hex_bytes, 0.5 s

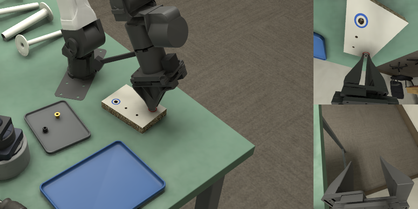R -19 593 202, 68 69 25, 55 -25 -79, 75. L 21 681 738, 36 91 -22, 49 2 87, 11. Camera 1513, 3 68 73, 100 -5 0

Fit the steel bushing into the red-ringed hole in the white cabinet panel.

8008008008008008000007DD7F67EF8117C77FAA7A
